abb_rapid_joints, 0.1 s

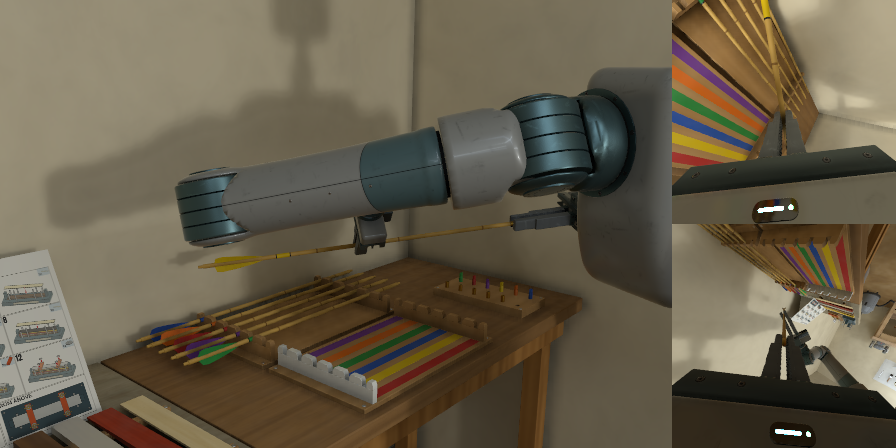R joints 13 21 0 116 95 -74 119, 541 -96 250, 24 97 -11, -95 21 -23, 9. L joints 66 60 -79 132 33 -63 -20, 625 229 211, 72 -24 -66, 66 -8 75, 7. Torso joints 824. Base. Camera -620 803 581, 90 -38 -23, -39 -92 0
T_ROB_R: MoveAbsJ [13.4,20.6,-0.3,116.4,94.6,-73.9,118.7], vmax, fine, tool0;
T_ROB_R: g_MoveTo 8.6;
T_ROB_L: MoveAbsJ [66.0,60.1,-78.5,131.7,32.7,-62.8,-20.4], vmax, fine, tool0;
T_ROB_L: g_MoveTo 7.5;
Set_torso [823.6];
Set_base [0.0,0.0,0.0];

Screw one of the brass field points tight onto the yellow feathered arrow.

T_ROB_R: MoveAbsJ [13.5,21.4,-1.1,116.6,94.8,-73.0,147.0], vmax, fine, tool0;
T_ROB_R: g_MoveTo 0.0;
T_ROB_L: MoveAbsJ [64.8,60.7,-78.3,132.1,29.9,-61.1,-19.8], vmax, fine, tool0;
T_ROB_L: g_MoveTo 0.3;
Set_base [0.0,-0.1,0.0];
